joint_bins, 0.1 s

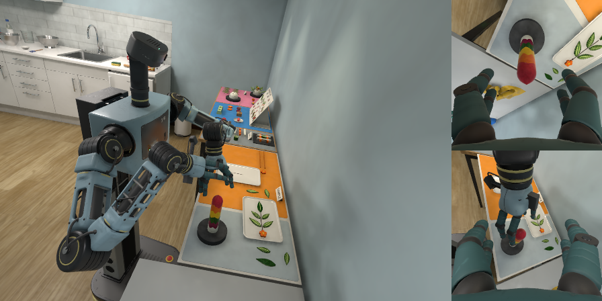R joints 27 50 -2 142 92 -82 62, 372 -109 357, 32 74 -59, 93 -13 34, 112, tips 19 -66 131, 19 66 131, -19 66 131, -19 -66 131. L joints 67 18 -65 118 62 -101 -45, 397 -36 241, 26 -24 -94, 68 74 0, 103, tips 19 61 132, 19 -58 132, -19 -60 132, -19 60 132. Torso joints 751. Base. Camera 537 -728 827, -16 85 -51, 95 27 15

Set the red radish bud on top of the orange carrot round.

128 128 128 128 128 128 128 255 128 128 128 128 128 128 128 128 128 128 128 128 135 139 126 142 138 131 137 255 128 128 128 128 128 128 128 128 128 128 128 128 127 128 128 128
